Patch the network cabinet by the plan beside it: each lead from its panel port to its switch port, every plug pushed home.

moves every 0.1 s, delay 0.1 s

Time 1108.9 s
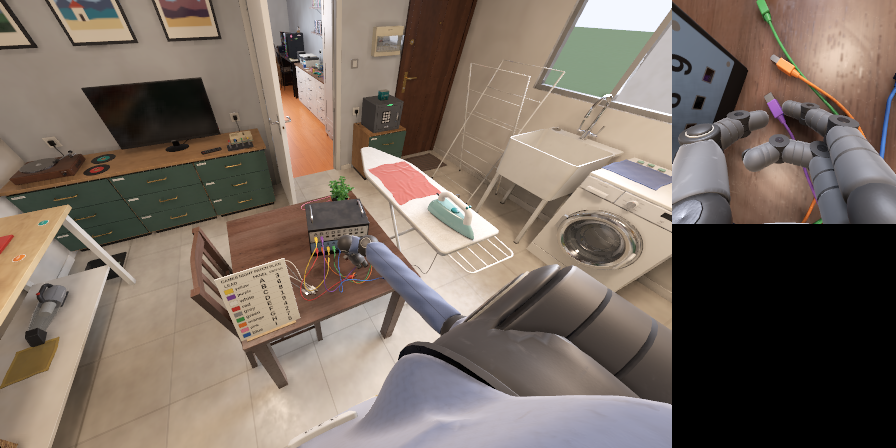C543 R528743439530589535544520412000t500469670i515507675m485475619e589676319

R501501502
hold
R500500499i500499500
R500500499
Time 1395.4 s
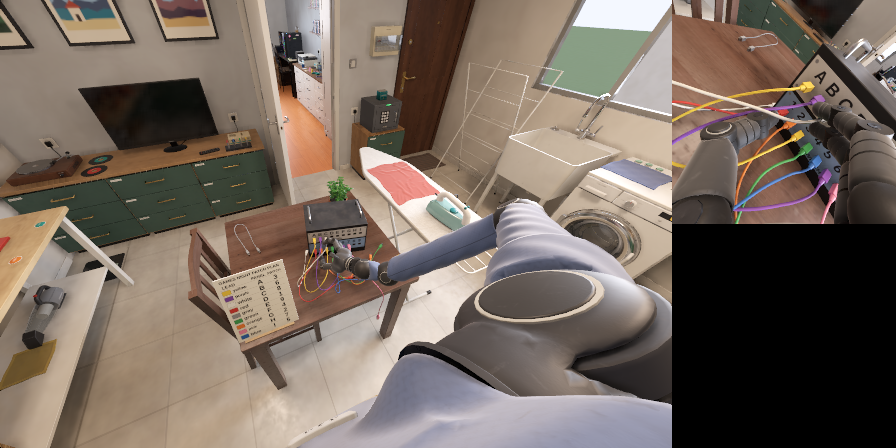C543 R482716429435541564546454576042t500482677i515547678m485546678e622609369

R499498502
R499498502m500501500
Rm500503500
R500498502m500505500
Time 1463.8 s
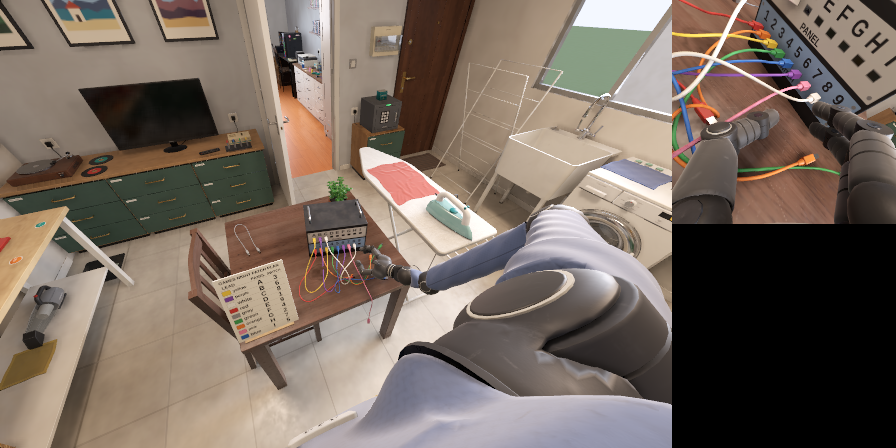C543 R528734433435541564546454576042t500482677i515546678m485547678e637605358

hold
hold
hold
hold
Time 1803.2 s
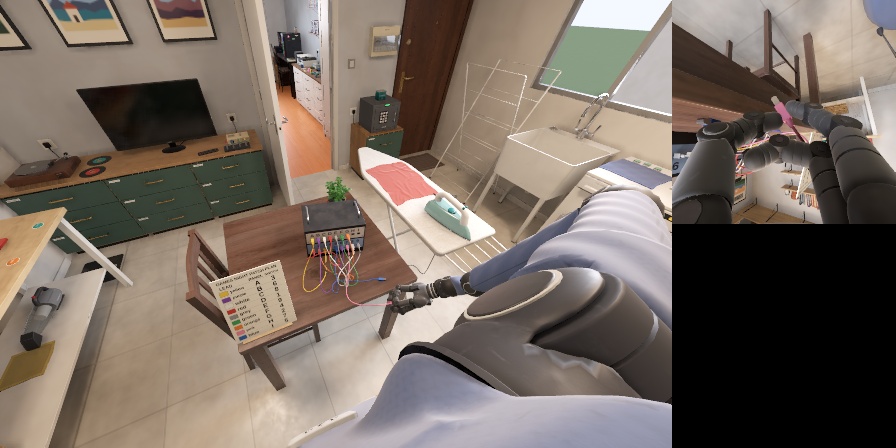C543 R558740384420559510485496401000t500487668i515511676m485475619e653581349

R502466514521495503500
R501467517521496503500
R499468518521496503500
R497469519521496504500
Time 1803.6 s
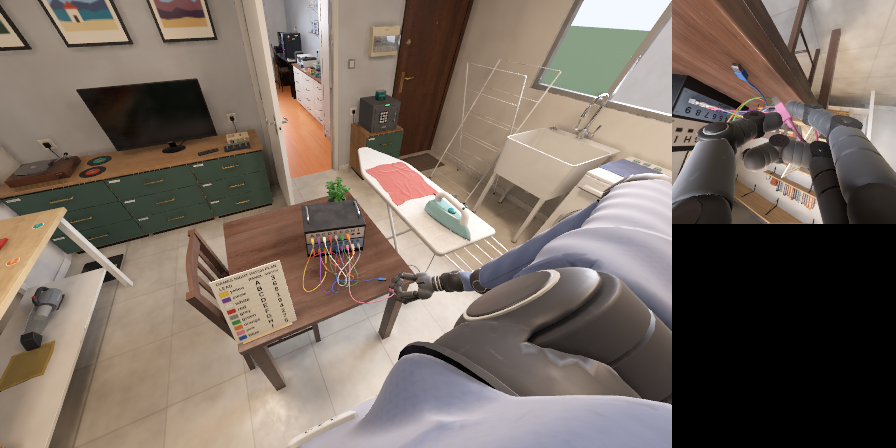C543 R558726391417552521491525404000t500487668i515511676m485475619e656574348

R494472521521497504500
R492475524520498504500
R488478526519500504500
R485481528519500504500
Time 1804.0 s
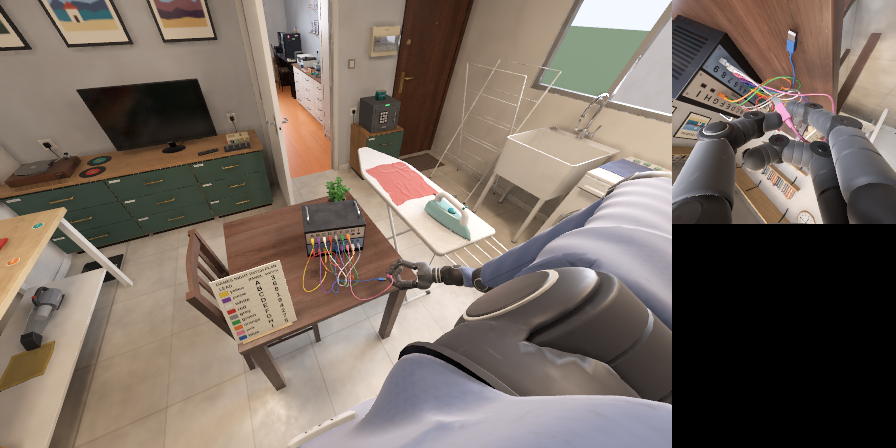C543 R555715402414540532492552415000t500487668i515511676m485475619e656575348

R483482529520500504500
R482483529519501504500
R480486527517501504500
R476489526516501504500e485529509
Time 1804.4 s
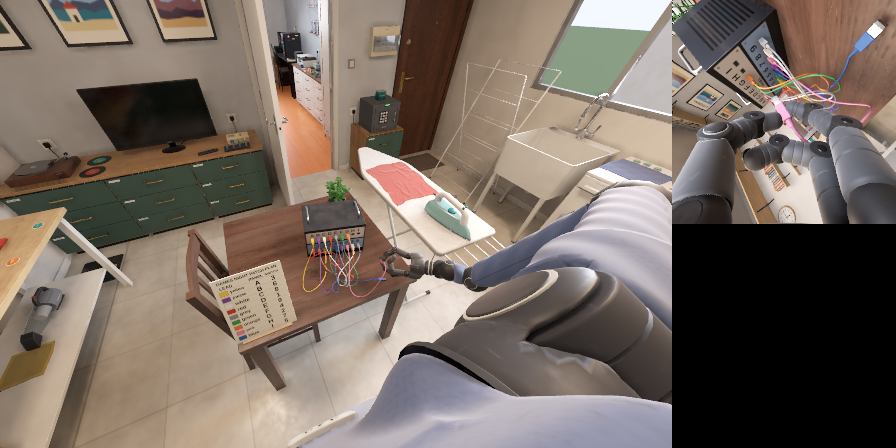C543 R547708415412525540489572431000t500487668i515511676m485475619e653583350

R471493525513501503500e482528512
R467497523509500503500e482530510
R466501522508500503500e480532510
R467503521508500503500
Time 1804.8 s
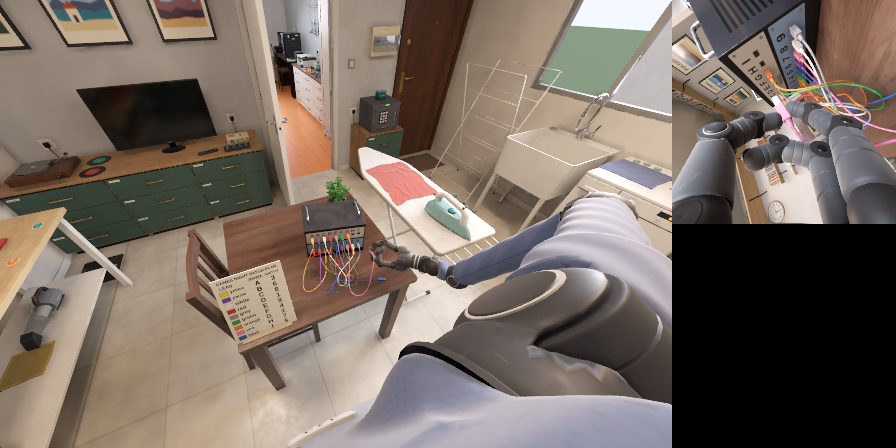C543 R535707425411515543486581443000t500487668i515511676m485475619e645594354

R470504525
R474506527
R480505528
R485505524
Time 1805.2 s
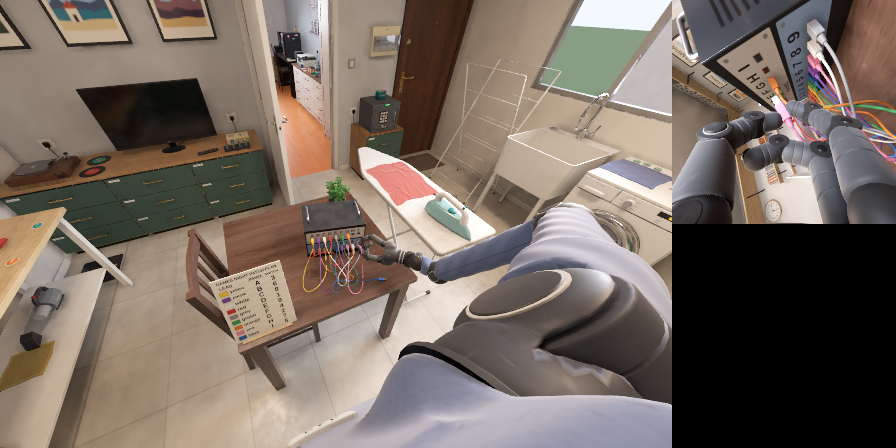C543 R523710437410511543485583447000t500487668i515511676m485475619e638604358

R490501518
R494499510
R498499504
R499499500
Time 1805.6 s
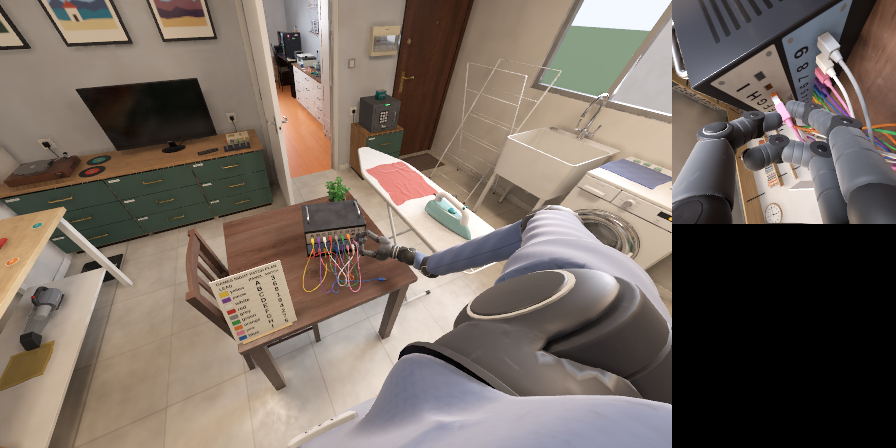C543 R521711443411511543485583447000t500487668i515511676m485475619e635606359

R499499499
R499498499500501500500
hold
hold
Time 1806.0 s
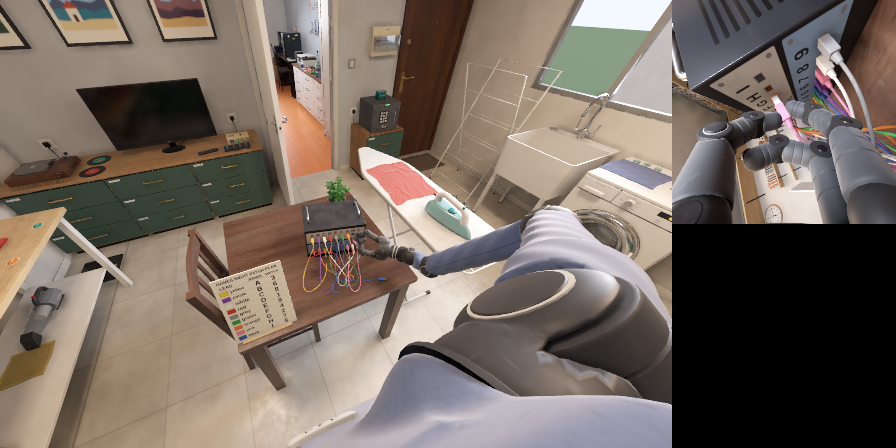C543 R520711443411511544484583447000t500487668i515511676m485475619e635606359

hold
hold
hold
R500498498
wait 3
R499498500500501499500
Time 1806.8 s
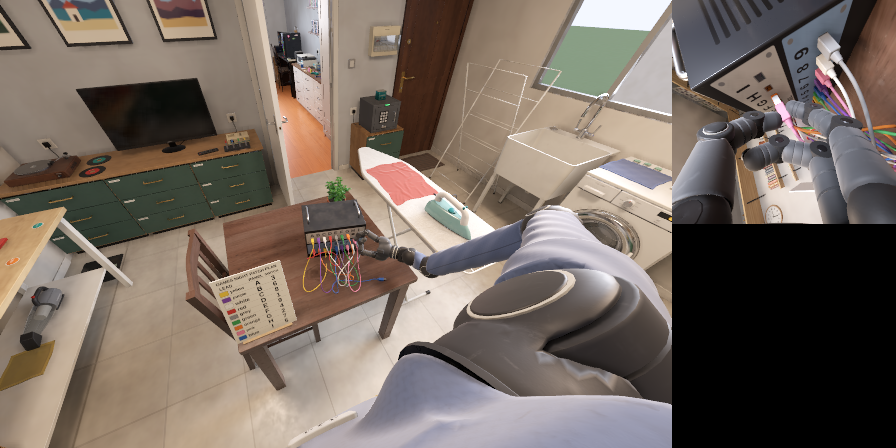C543 R520711443411511544484583447000t500487668i515511676m485475619e635606359

R499498502500502499500
R499497503500502499500
R499497503500502499500
R500497503500502499500
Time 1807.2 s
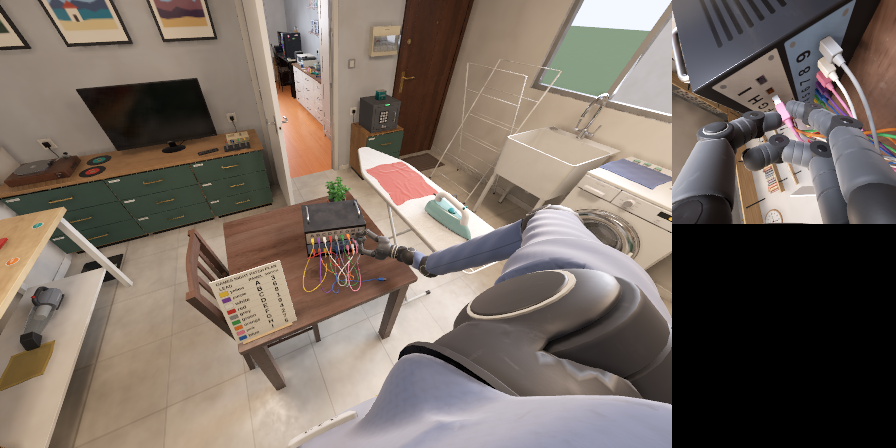C543 R520711444412513547484583447000t500487668i515511676m485475619e635606359

R500497501
R499497501500501500500
hold
R499498500500501499500
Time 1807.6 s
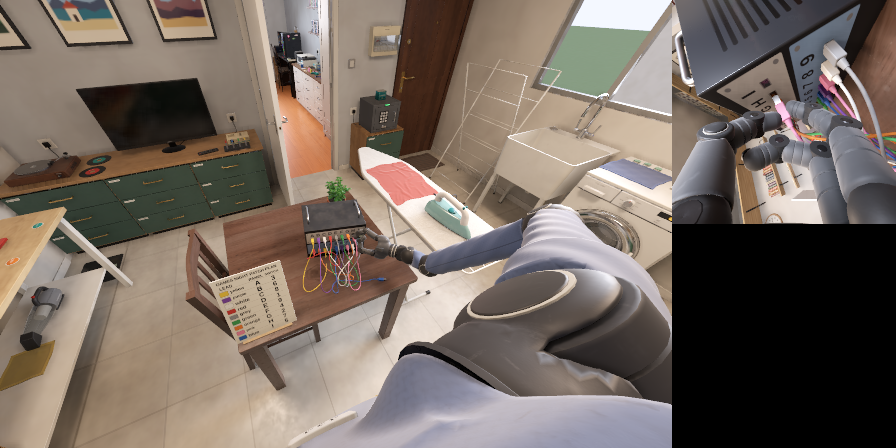C543 R520711445413513548483583447000t500487668i515511676m485475619e635605359

hold
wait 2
R500498499
R501498500
R500497501
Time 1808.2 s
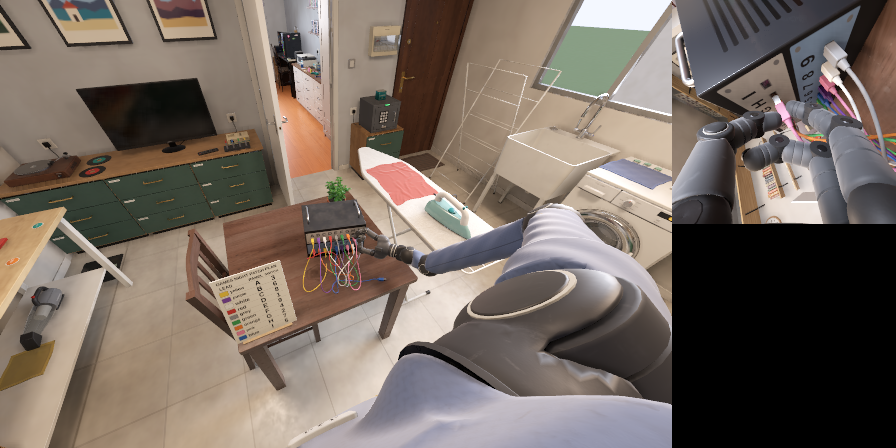C543 R520711446414514549484583447000t500487668i515511676m485475619e635605359

R499497501
R499498501
hold
R500498500
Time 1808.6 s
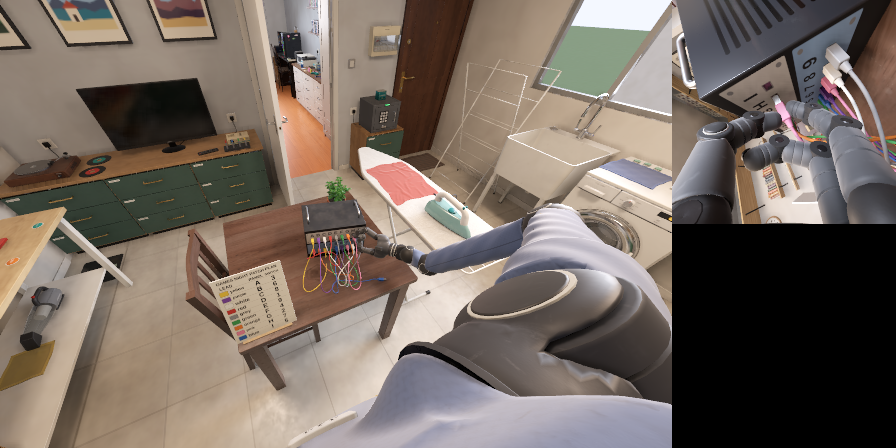C543 R520711447414514548484583447000t500487668i515511676m485475619e635605360

R499498501
hold
hold
R500498500
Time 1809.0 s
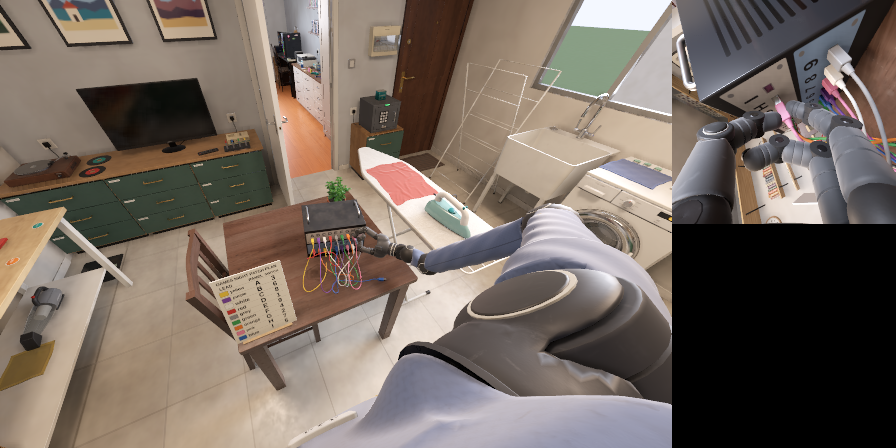C543 R520711447414514548484583447000t500487668i515511676m485475619e635605360

hold
hold
hold
R500498500501501500500
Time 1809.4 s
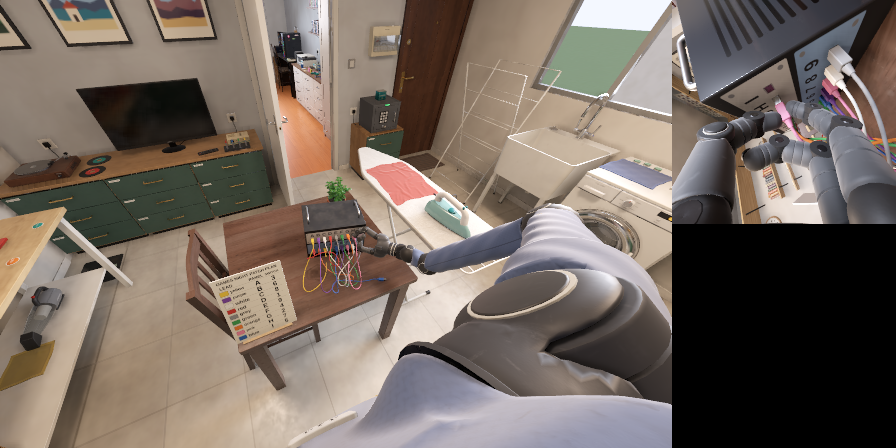C543 R520711447414514548484583447000t500487668i515511676m485475619e635605360

R499498500501503499500
R498498499501504497500
R499497500500500497500
R501497501498495499500
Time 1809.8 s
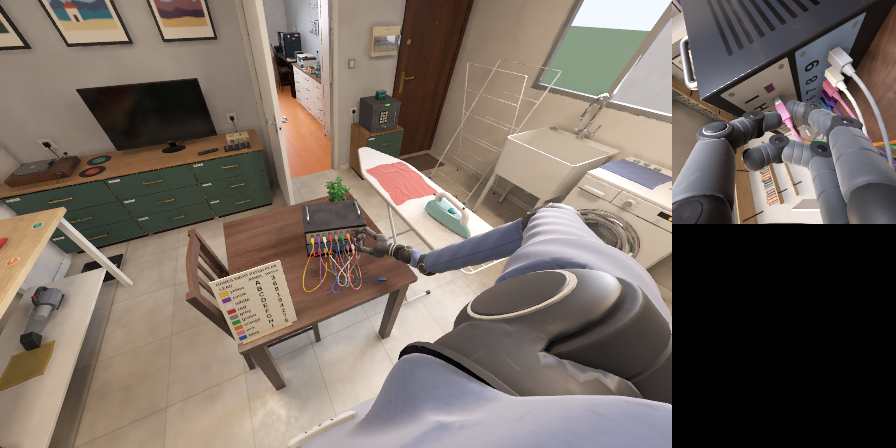C543 R520711448415516551485584448000t500487668i515511676m485475619e635604360

R502498501500495504500
R501500501502498507500
R498500499501503505500
R497498499499507501500t500499500
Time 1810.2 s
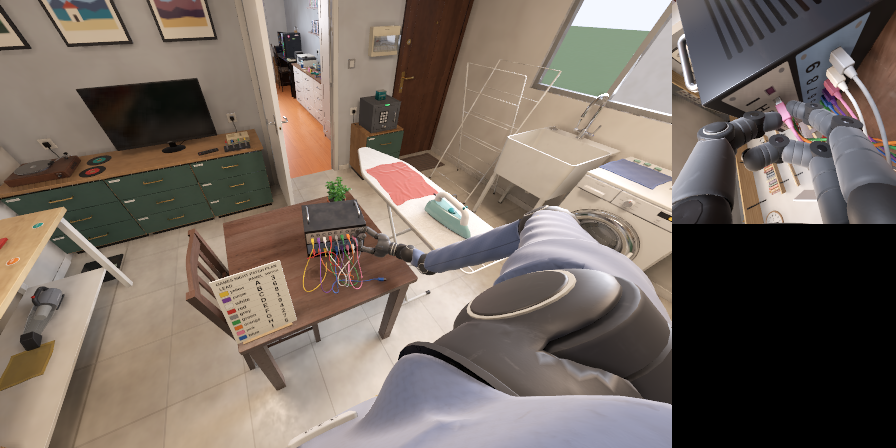C543 R520711448413510548481583448000t500487668i515511676m485475619e634608359

R498497499499504497500t500501498
R500497500499499495500t500501497
R500497502500496497500
R500498502501496501500t500506496
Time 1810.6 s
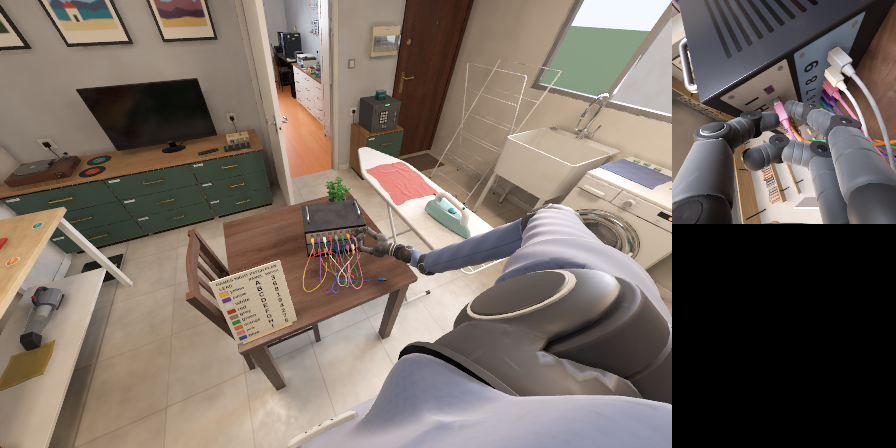C543 R520711448414515549484583447000t500484667i515508675m485475619e635605360

R500497501501499502500t500510495
R499497501501502500500
hold
R499498501501501500500t500504501e495503503
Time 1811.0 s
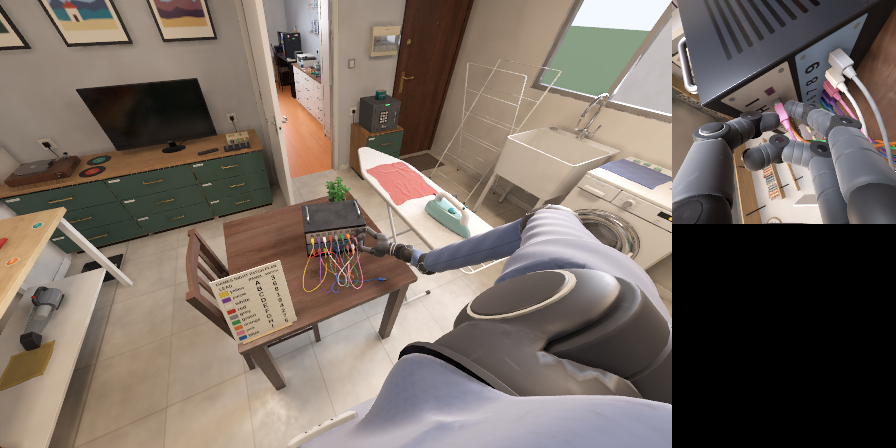C543 R520711448414514549483584448000t500485667i515509675m485475619e635606360

Rt500508499
R499497500t500512496
Rt500514493
Rt500514493
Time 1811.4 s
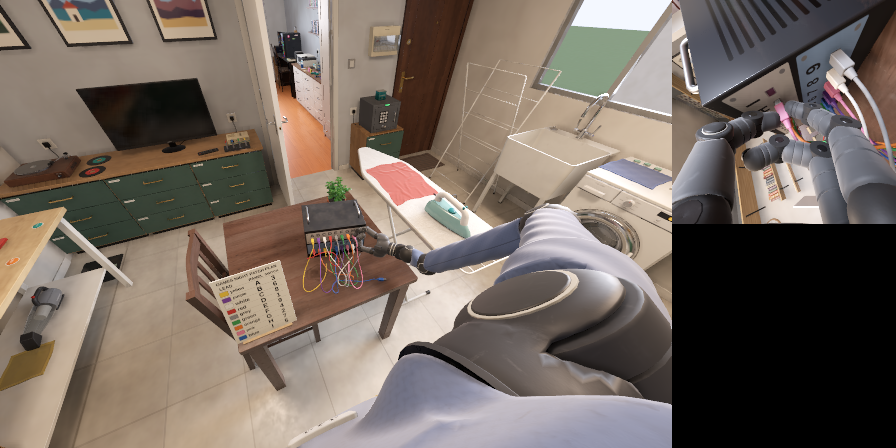C543 R520711448414513550483584448000t500486668i515510675m485475619e634606360

hold
hold
R498499499501501500500
R498499498502503500500
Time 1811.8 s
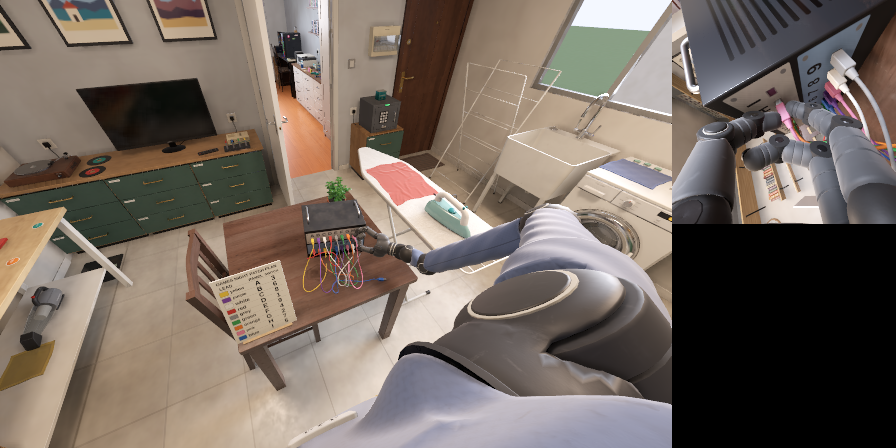C543 R520711449415513550482584449000t500487668i515511676m485475619e634606360

R498499498503504501500
R498499499503504501500
R498499499502503499500
R498499499502502499500
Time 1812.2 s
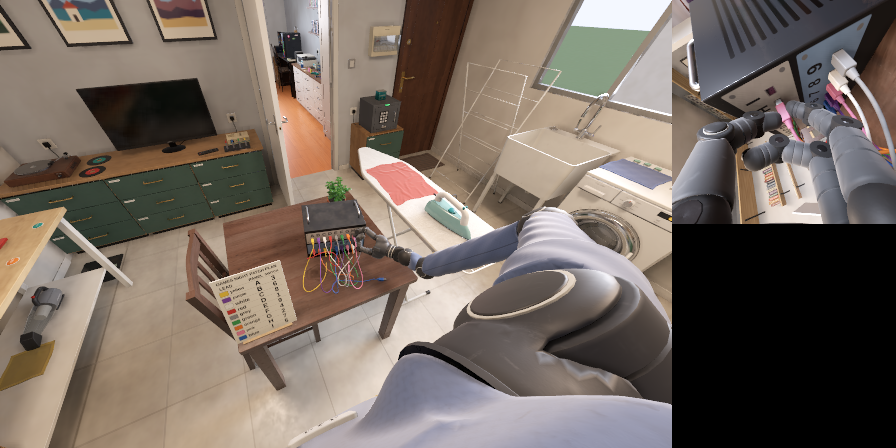C543 R519711448417511555480586453000t500487668i515511676m485475619e633608360

R499498500500499501500
R500498500497497502500
R500498500498498501500
R499499500501501499500
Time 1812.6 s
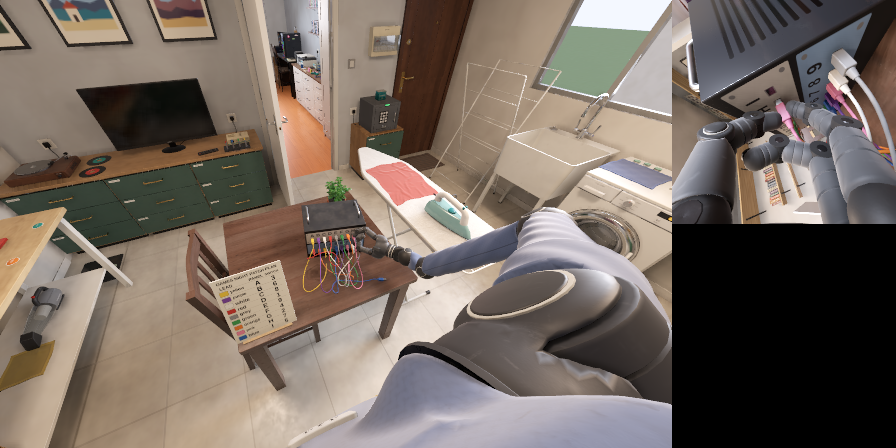C543 R519711449416511553479585451000t500487668i515511676m485475619e633608360

R499499500
hold
hold
hold
R500498499
